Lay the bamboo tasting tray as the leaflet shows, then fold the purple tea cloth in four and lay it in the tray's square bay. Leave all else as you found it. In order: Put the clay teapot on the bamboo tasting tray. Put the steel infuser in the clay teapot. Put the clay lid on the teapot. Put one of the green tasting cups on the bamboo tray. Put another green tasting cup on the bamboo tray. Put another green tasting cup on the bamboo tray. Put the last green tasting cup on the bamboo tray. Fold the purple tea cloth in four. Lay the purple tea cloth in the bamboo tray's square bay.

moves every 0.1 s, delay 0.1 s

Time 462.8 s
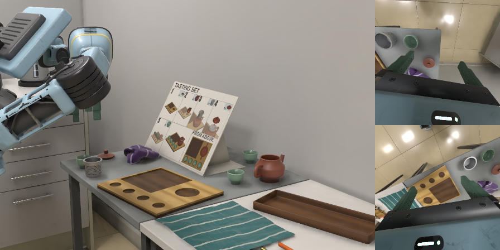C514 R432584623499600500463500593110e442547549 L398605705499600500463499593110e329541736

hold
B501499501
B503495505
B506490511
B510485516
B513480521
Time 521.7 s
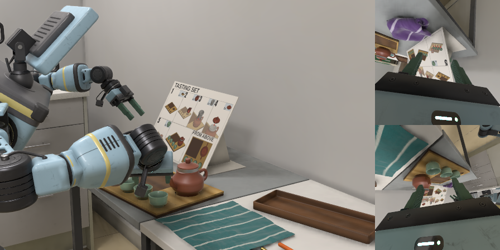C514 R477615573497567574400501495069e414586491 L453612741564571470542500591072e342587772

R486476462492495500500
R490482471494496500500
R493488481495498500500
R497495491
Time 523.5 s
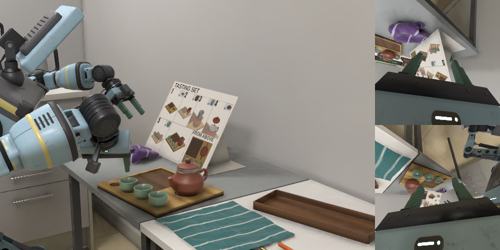C514 R452603559499577564400500498069e384584498 L452612746561571464550500586072e344587787

B482538472
B482537472
B483536473
B484535474
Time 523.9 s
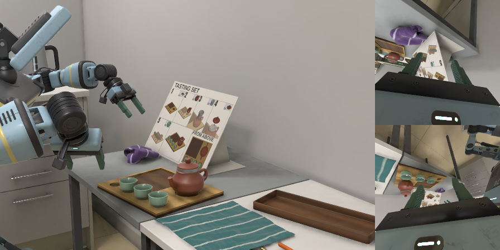C514 R435603564504577564400500506069e363584509 L451612751558571459557500582072e348587800

B485533476
B486529478
B488525481
B490520484
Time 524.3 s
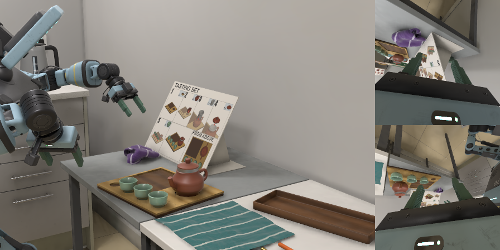C514 R422602570509577563401500513069e345584521 L451612755555571455563500577072e351587812

B492515488
B495510492
B497505496
B499503498
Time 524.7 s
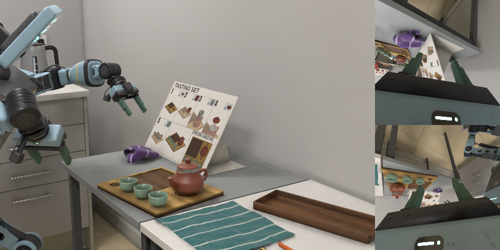C514 R415602573511577563401500517069e336584527 L451612757553571453566500575072e354587818

B500505497
B500510494
B499516490
B499522487
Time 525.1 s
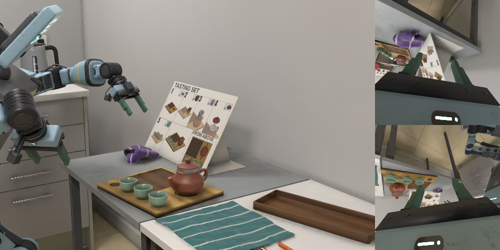C514 R414603574512577563402500518069e335584529 L452612757552571453567500574072e355587820

B499526485
B499529483
B499532481
R500500500 B499534479
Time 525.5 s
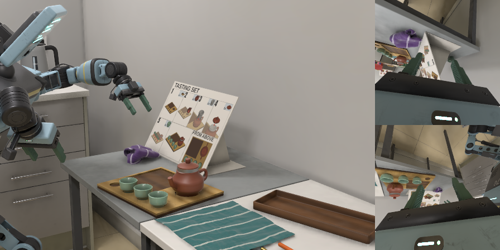C514 R410603581515577563403500523069e329584539 L456612762550571450570500571072e362587828

B499536477
B499537477
B499538477
B500537477
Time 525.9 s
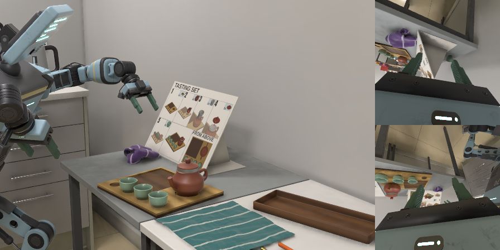C514 R404603590519577561404500529069e321584553 L462612768547571447575500566072e373587840

B500536478
B499534479
B499531481
B499528483
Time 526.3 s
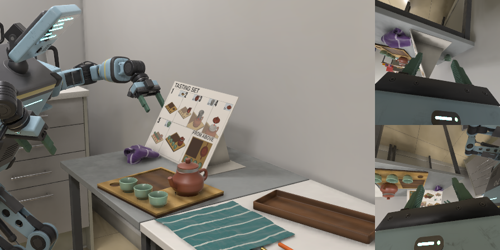C514 R400603599523577560406500535069e314584568 L469612773543571444579500561072e385587851

B499524485
B499520487
B500516490
B500511494
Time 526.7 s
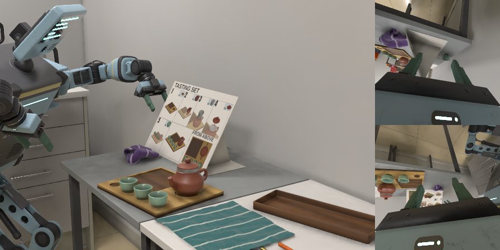C514 R396603606525577559408500539069e309584579 L474612777541571442582500558072e393587858

B500505497
hold
hold
hold
